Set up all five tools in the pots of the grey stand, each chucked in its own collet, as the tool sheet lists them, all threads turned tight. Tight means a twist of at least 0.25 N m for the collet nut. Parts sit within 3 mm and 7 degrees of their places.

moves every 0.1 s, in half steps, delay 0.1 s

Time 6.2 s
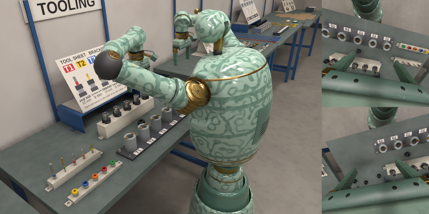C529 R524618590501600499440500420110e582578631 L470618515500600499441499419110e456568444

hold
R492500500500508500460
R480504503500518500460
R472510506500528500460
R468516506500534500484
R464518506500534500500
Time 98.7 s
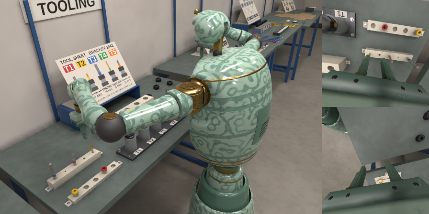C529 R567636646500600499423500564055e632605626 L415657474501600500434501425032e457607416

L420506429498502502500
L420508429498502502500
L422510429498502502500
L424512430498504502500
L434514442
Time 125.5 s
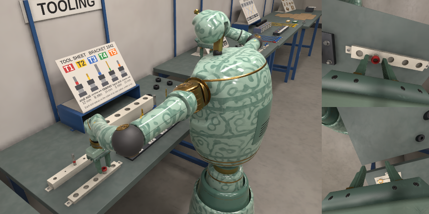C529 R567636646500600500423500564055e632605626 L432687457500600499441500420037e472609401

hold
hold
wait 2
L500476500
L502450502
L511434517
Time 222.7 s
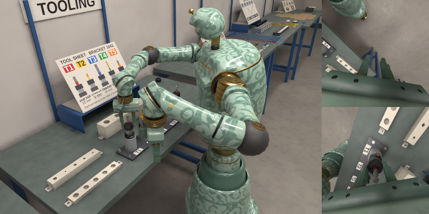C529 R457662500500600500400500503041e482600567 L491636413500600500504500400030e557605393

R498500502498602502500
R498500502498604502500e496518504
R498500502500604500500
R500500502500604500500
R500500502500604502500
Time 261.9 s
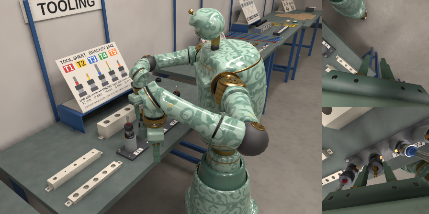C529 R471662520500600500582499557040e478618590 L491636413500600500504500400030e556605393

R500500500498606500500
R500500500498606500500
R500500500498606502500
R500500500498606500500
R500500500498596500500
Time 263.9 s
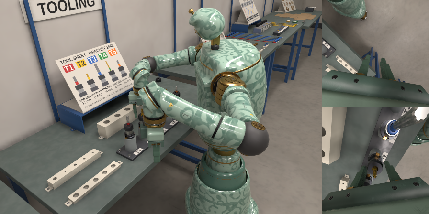C529 R471662520500600500600500508052e478620590 L491636413500600500504500400030e557605393

R502498500500394500500
R502498502500394500500
R500498502500394500500
R500498500500394500500
R502500500500394500500
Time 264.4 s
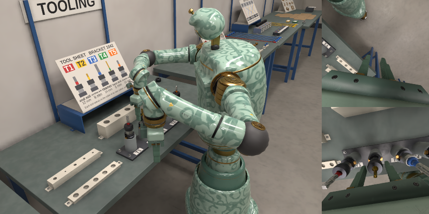C529 R471662520500600500544500590052e477611591 L491636413500600500504500400030e557605393

R502500500500394502500
R500498502500394502500e500480500
R500498502502394500500
R500500500502394500500
R500498500500394500500
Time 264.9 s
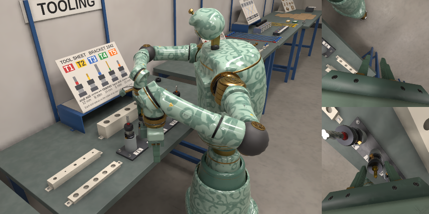C529 R471662520500600500437500578052e477602591 L491636413500600500504500400030e556605393

R502498500500394500500
R502500500500394500500
R500500500500394500500
R500498502500394500500
R500498502500394500500
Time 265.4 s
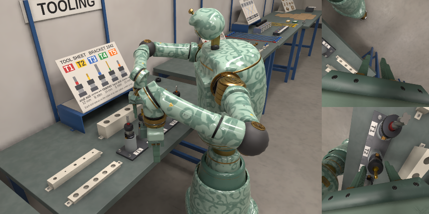C529 R471662519500600500400500497052e478597591 L491636413500600500504500400030e556605393

R502500500502394500500e502488498
R502498500502394500500
R502498500500394500500
R500500500500394500500
R500500502500394500500
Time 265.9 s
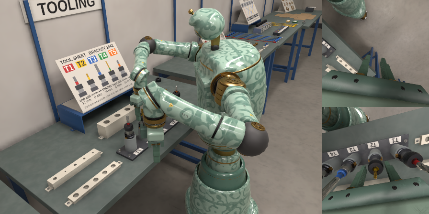C529 R472662519500600500451500413052e479593590 L491636413500600500504500400030e556605393

R500498502500394500500
R500498500502392500500
R502500500502392500500
R500500500500408500500
R500498500500432500500
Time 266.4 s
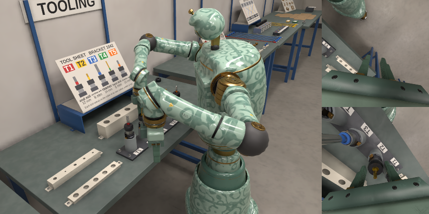C529 R472662519500600500549500413052e479589589 L491636413500600500504500400030e556605393

R500498502500448500500
R502500502500452500500
R504500500502456500500e517448479 Le502500500
R502500500500474502500e522436473
hold
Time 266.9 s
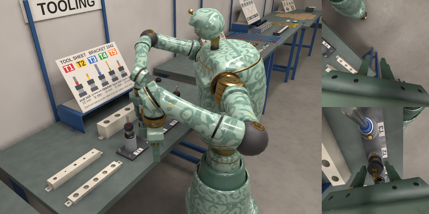C529 R472662519500600500584500445052e481583587 L491636413500600500504500400030e556605393

R500498502500500500500
R500498502500500498460
R500498500500500500460
R502498500500502500460
R500498500500502500490
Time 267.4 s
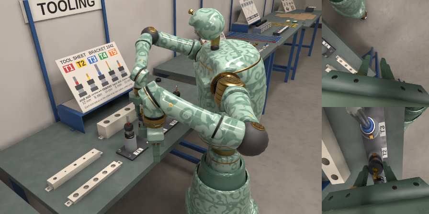C529 R472662520500600500584500446041e483580586 L491636413500600500504500400030e556605393

R500498500500508500490
R500498500500544500490
R500498500500584500500
R500498500500600500500
R500498500500604500500
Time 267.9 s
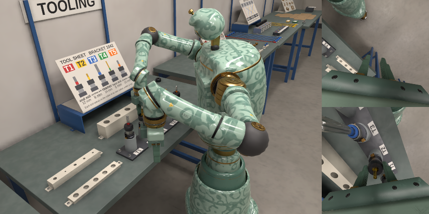C529 R472662519500600500553500415041e483580586 L491636413500600500504500400030e556605393

R500498502498606500500
R500498502498606502500
R500500502500604500500
R500500502500606500500
R500500502500606500500
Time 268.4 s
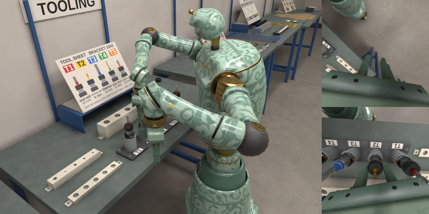C529 R472662519500600500456500410041e482580586 L491636413500600500504500400030e556605393

R500500502500604500500
R500500502500606502500e502494502
R500500504500606502500
R500500504500604500500
R500500504500604500500
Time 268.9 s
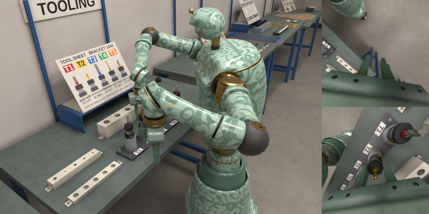C529 R472662519500600500401500490041e482580586 L491636413500600500504500400030e557605393

R500500502500604500500
R500500502500604502500
R502500502500606502500
R502500504500604500500e502496496
R502500502500604500500
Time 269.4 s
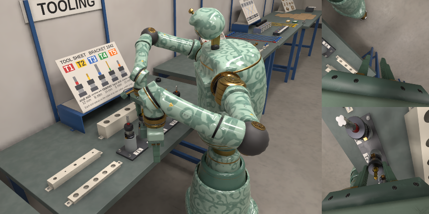C529 R471662519500600499447501585041e482580586 L491636413500600500504500400030e557605393

R502500502500606500500
R502500502500604500500
R502500502500606500500
R502500500500604500500
R502500500500604500500
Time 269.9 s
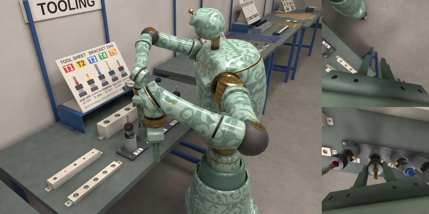C529 R471662520500600500535500594041e482580586 L491636413500600500504500400030e556605393

R502500500500604500500
R502500500498606500500
R502500500498606500500
R502500498498598500500
R502498498500570500500
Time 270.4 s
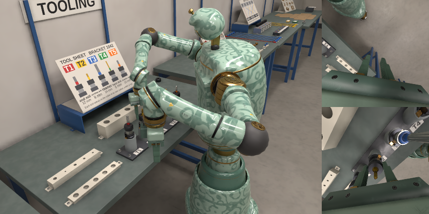C529 R471662520500600500598500521041e482581586 L491636413500600500504500400030e556605393

R500498498500540500500
R500498500498528500500e502496496
R500498500498524500500
R500498500500524502500
R500498500500524502500
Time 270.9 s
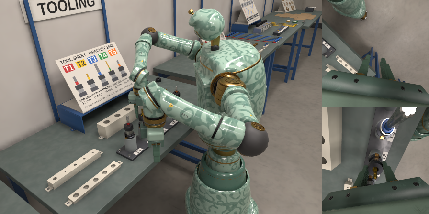C529 R471662520500600500599500484041e482580586 L491636413500600500504500400030e556606393

R502500498500522500500e496510500
R508500496500520500500e473584526
R504498496498528502500e462670538
R498498498496546498500
R498500500496558496500
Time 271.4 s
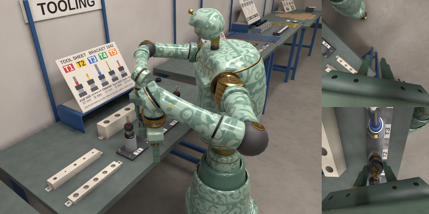C529 R472662519498600501591502459041e478598590 L491636413500600500504500400030e556605393

R500498500498558498500
R502498500498538500500
R502500500498514500500
hold
hold
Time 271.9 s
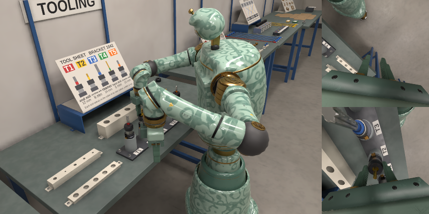C529 R471663520499600500572500430041e479625589 L491636413500600500504500400030e556605393

R500498498500500498512
hold
R502500500500498500500
R502500502500464500500
R500500502500420500500
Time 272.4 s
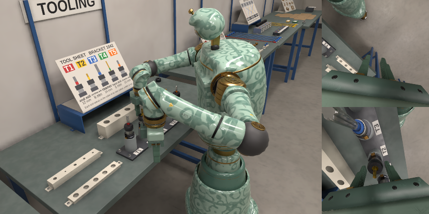C529 R472663520500600500579500439053e479624589 L491636413500600500504500400030e556605393

R500498500500400500500
R502498500502396500500e496476504
R502498502502396502500
R500500502500396500500
R500500500500396500500
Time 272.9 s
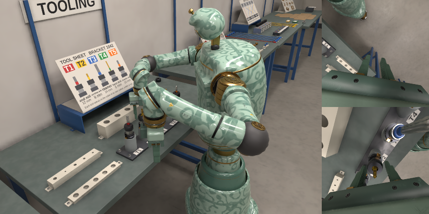C529 R471663520500600500594500533053e478617591 L491636413500600500504500400030e557605393

R500498500500396500500
R502498500502396500500
R502498500500396500500
R500498500500396500500
R500500502500396500500
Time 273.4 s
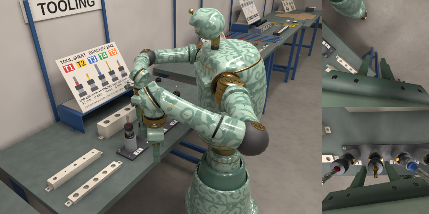C529 R471662519500600500522500598053e477608591 L491636413500600500504500400030e557605393

R502500502500396500500e500482502
R502498502500396500500
R500498500500396502500
R500498500500396502500
R502498500502394500500
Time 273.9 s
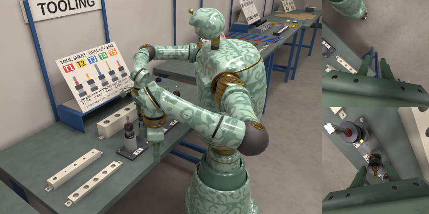C529 R471662519499600500429500570053e477602591 L491636413500600500504500400030e557605393

R502500502502396500500
R500500502500396500500
R500498500500396500500
R500498500500396500500
R500498500500396500500e502488500
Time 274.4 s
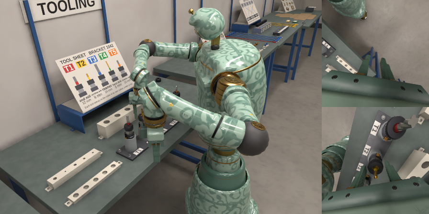C529 R471662520500600500401500487053e478597591 L491636413500600500504500400030e557605393

R502500500502396500500
R502500500502394500500
R502498502500396500500
R500498502500396500500
R500500500502394500500
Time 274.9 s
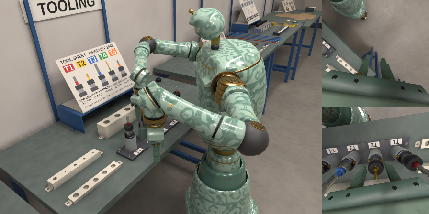C529 R471662520500600500467499405053e479592590 L491636413500600500504500400030e557605393

R500500500502396500500
R500498500500396500500
R502498502500396500500
R500498500500396500500
R500500500502400500500
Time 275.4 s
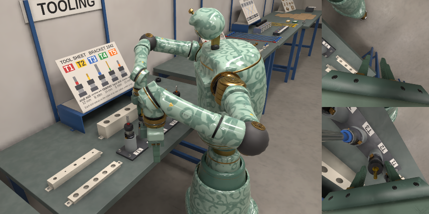C529 R471662520500600499555500417053e480589589 L491636413500600500504500400030e557605393

R500500500502432500500
hold
R502498502
R502498502500500500460
R500498500500500500460
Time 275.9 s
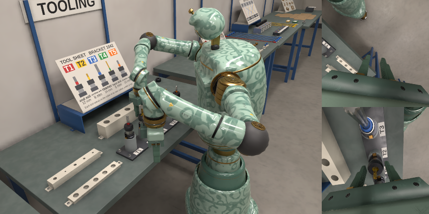C529 R471662520500600500583500445050e480587589 L491636413500600500504500400030e557605393

R500500500500500500490
R500500500500500502490
R500500500500504502490
R500500500500536500500
R500500500498576500500
R500500500498598500500
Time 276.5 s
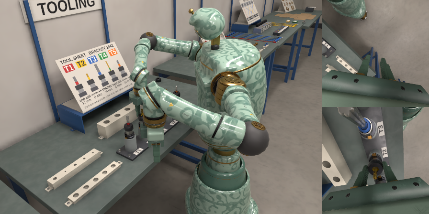C529 R472662520500600500571500430041e480588589 L491636413500600500504500400030e557605393

R500500500498602500500
R500500500498602500500
R500500500498604500500
R500500502498604500500
R500500502498604500500
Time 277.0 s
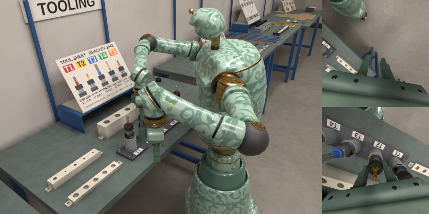C529 R472663519499600500490500400041e479590589 L491636413500600500504500400030e557605393

R500500502498604500500
R500500502498604500500
R500500502498602500500
R502500502498602500500
R502500502500604500500
